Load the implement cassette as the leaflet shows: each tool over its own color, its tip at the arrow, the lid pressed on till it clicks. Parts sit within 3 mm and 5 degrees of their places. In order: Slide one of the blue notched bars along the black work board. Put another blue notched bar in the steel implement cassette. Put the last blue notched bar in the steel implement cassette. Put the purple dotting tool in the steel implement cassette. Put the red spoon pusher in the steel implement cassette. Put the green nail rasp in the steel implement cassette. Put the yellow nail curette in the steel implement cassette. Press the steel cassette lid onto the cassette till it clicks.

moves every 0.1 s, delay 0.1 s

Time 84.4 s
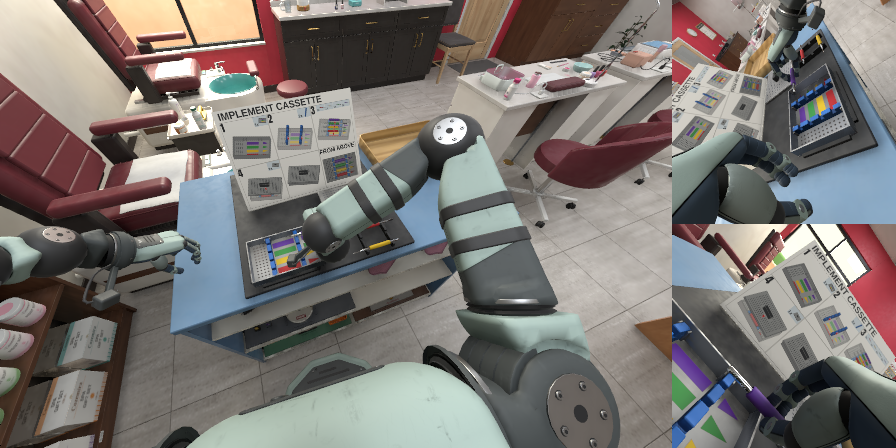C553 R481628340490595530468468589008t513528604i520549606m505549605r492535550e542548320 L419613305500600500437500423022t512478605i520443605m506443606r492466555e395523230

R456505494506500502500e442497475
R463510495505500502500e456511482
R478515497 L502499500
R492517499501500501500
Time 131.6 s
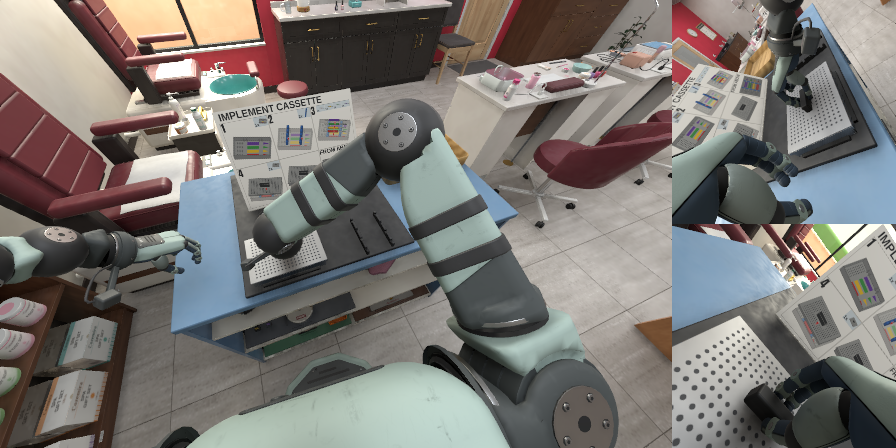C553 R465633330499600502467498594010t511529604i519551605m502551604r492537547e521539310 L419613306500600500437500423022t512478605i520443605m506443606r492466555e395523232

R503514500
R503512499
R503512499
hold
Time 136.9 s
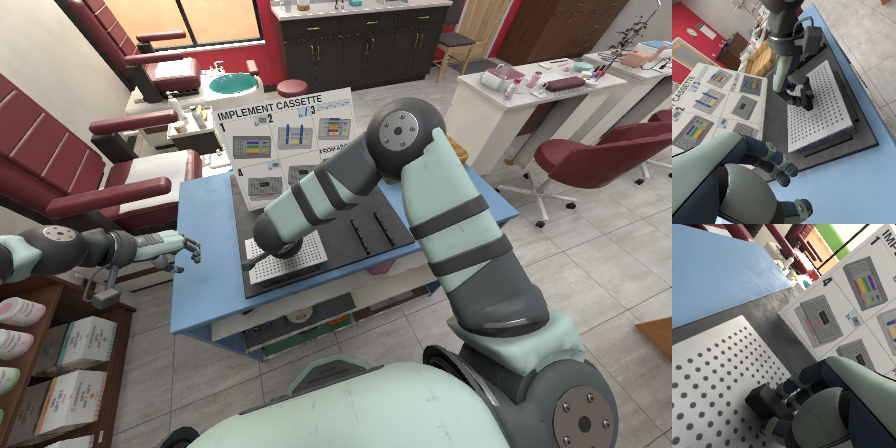C553 R466633329500600501466499594010t511528604i519550605m501550604r492537547e522539309 L419613306500600499437500423022t512478605i520443605m506443606r492466555e396523231

hold
hold
hold
R502498499
R502499499
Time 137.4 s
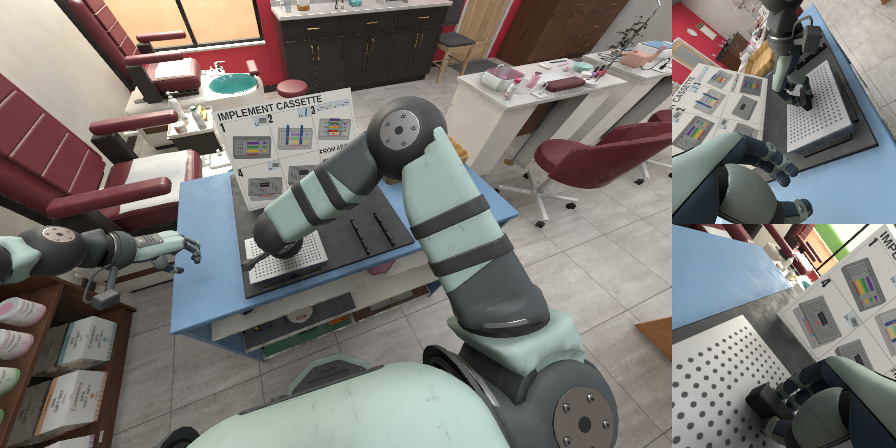C553 R466633329499600501466499594010t511528604i519550605m501550604r492537547e522538309 L420613305500600500437500423022t512478605i520443605m506443606r492466555e396523230

R502500499
R501500499
hold
hold
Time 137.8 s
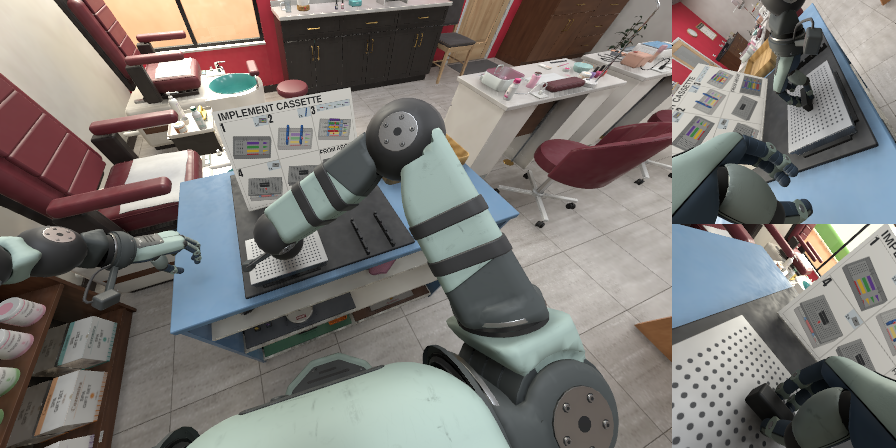C553 R466633329500600501466499594010t511528604i519550605m501550604r492537547e522539309 L420613305500600500437500423022t512478605i520443605m506443606r492466555e396523230

hold
R502499499t502517494i499492497m502492496
Rt500501500i500500501m500499500
Rt500499500i500501500m500501500
Rm499501500
Rt500500499i500501499
R501500499m500501500
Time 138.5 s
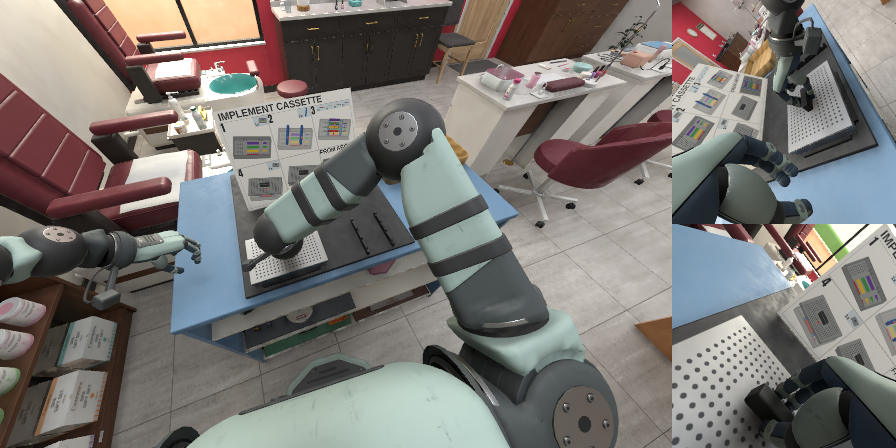C553 R466633329499600501466499594014t511525604i519552605m501552605r492537547e522539309 L420613305500600500437500423022t512478605i520443605m506443606r492466555e396523231

R501500499t500495500i500505500m499505500
Rt501492500i500508500m501509500r500499504
Ri501506500m502507500r500498505
Rt501497500r500498506
Rm503500500r500499505
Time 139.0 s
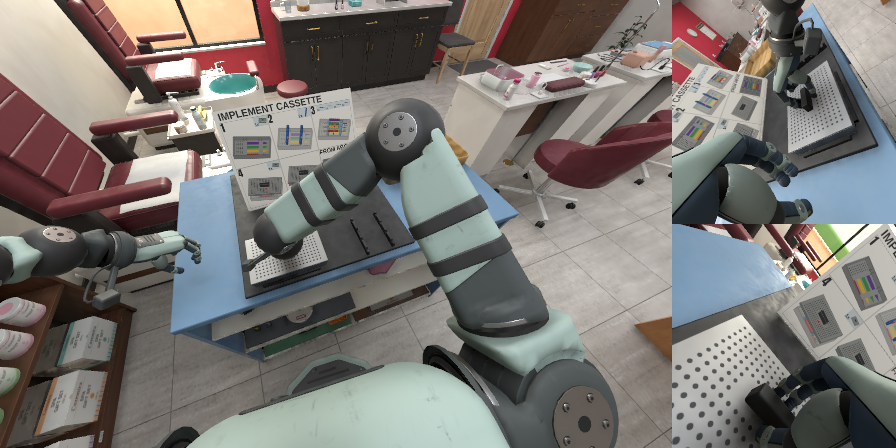C553 R466633329500600501466499594025t512520604i519558605m501558605r492536549e522539309 L419613306500600500437500423022t512478605i520443605m506443606r492466555e396523231

Rr500499503
R501495499m502499500
R502488499r500500501
R503481499
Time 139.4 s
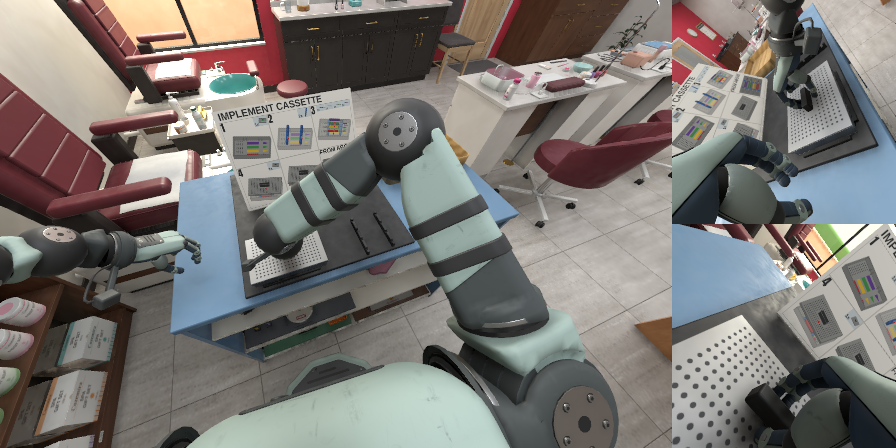C553 R466633329500600501466499594028t512519604i520559605m505560605r492534555e522538309 L419613305500600500437500423022t512478605i520443605m506443606r492466555e396523231

R504475498
R508472496
R513471494
R518471491
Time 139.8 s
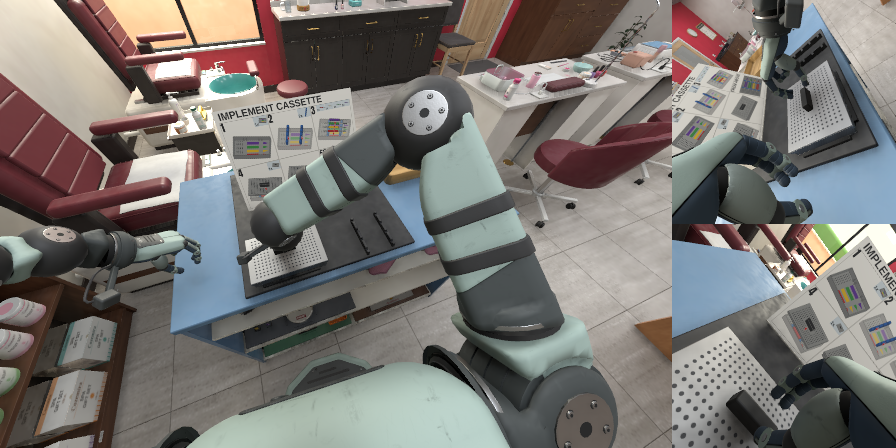C553 R467623329499600501466499594028t512519604i520559605m505559605r492534555e526531306 L420613305500600500437500423022t512478605i520443605m506443606r492466555e396523231

R523473489e525483495
R523477490
R518483492
R512490494
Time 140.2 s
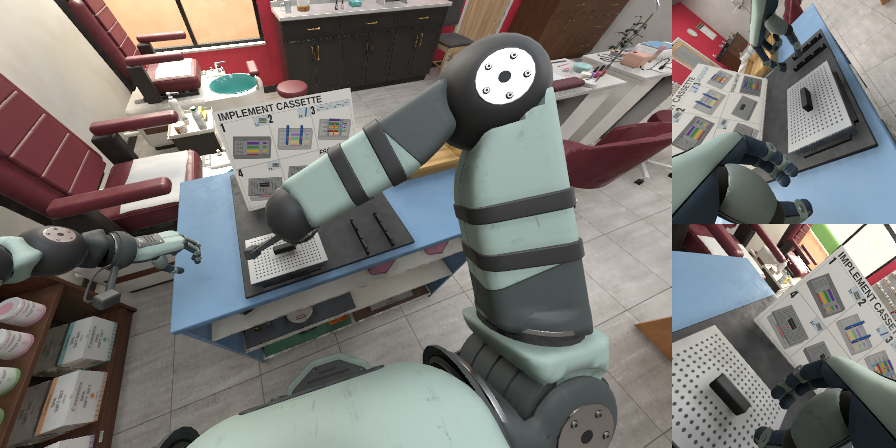C553 R476611325499600501466499594028t512519604i520559605m505559605r492534555e537523304 L419613306500600500437500423022t512478605i520443605m506443606r492466555e395523231

R505495497
hold
hold
hold
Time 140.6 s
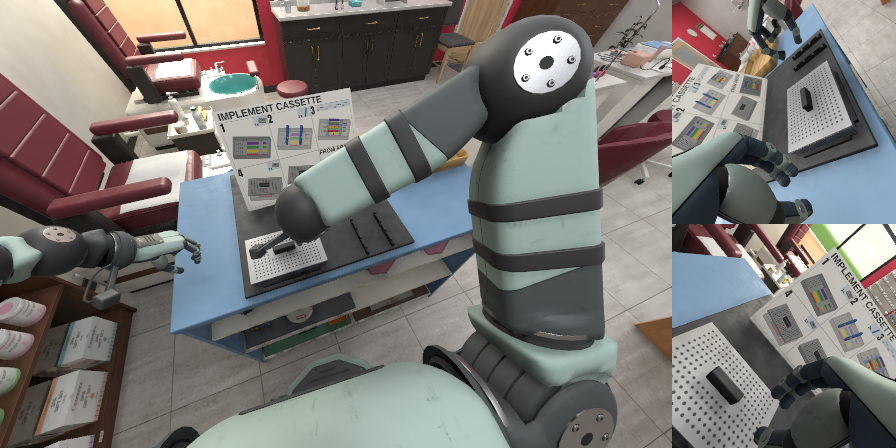C553 R478608323499600501466499594028t512519604i520559605m505559605r492534555e540521302 L419613306500600500437500423022t512478605i520443605m506443606r492466555e395523231

hold
hold
hold
hold
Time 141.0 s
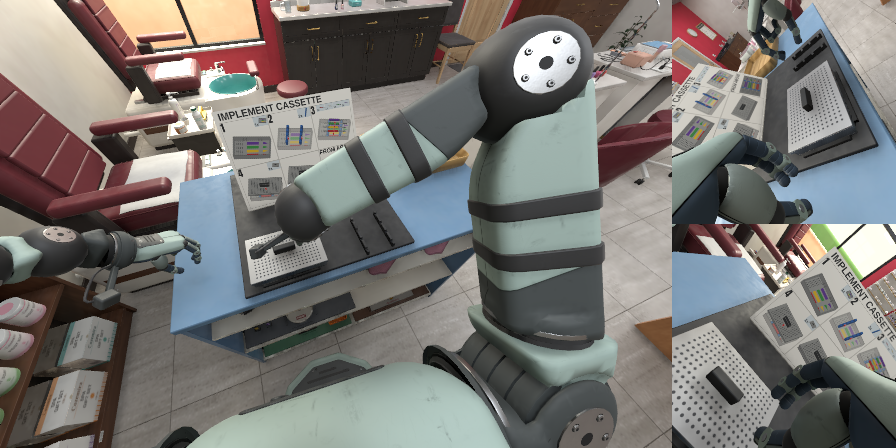C553 R478608323499600501466499594028t512519604i520559605m505559605r492534555e540521302 L419613306500600500437500423022t512478605i520443605m506443606r492466555e395523231

hold
hold
hold
hold
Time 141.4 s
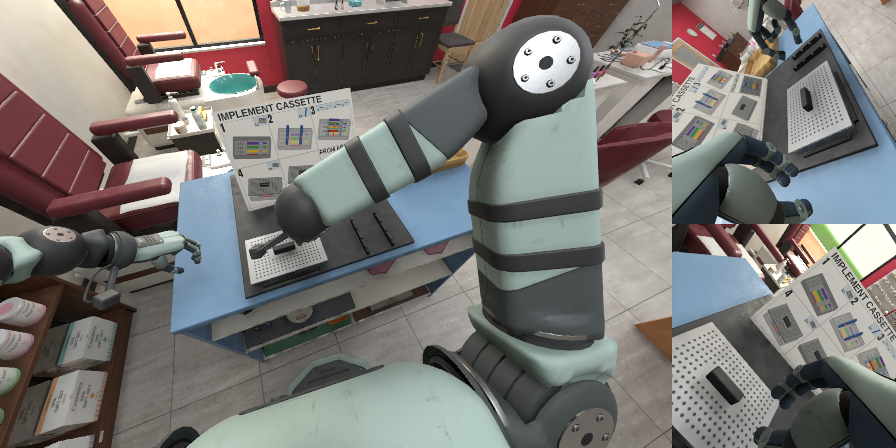C553 R478609323499600501466499594028t512519604i520559605m505559605r492534555e540521302 L419613306500600500437500423022t512478605i520443605m506443606r492466555e395523231

done
